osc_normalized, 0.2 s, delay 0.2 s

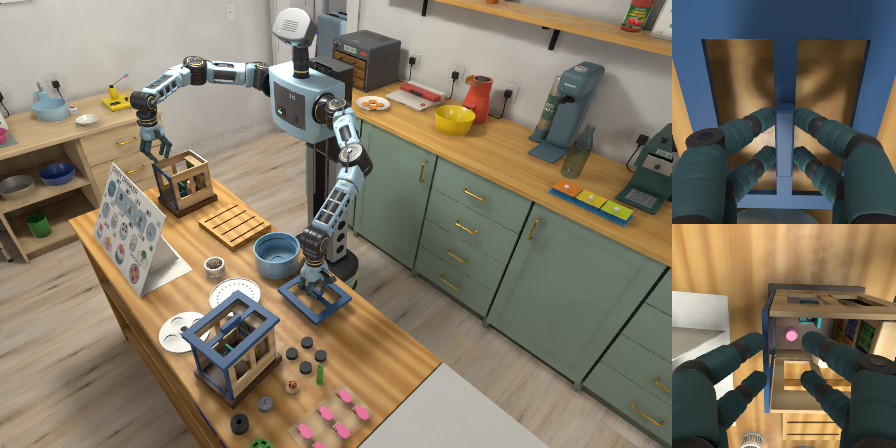R 589 -232 236, 0 1 -100, -100 -10 0, 28, tips 18 -22 131, 19 22 131, -19 22 131, -19 -22 131. L 476 573 52, -1 0 -100, 100 1 -1, 10, tips 19 14 131, 19 -13 132, -19 -13 132, -19 14 132. Base. Camera 1090 1278 1100, -54 -55 -63, -73 68 4

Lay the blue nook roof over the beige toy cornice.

[-0.330, -0.084, 0.064, -0.018, -0.008, 0.203, 0.50, 0.000, 0.000, 0.000, 0.000, 0.000, 0.000, 0.000, 0.000, 0.000, 0.000, 0.000, 0.000, 0.029, -0.226, 0.200, -0.001, -0.004, -0.350, 1.00, 0.000, 0.000, 0.000, 0.000, 0.021, -0.007, 0.000, 0.019, -0.008, 0.000, -0.007, -0.003, 0.000, 0.000, 0.000]
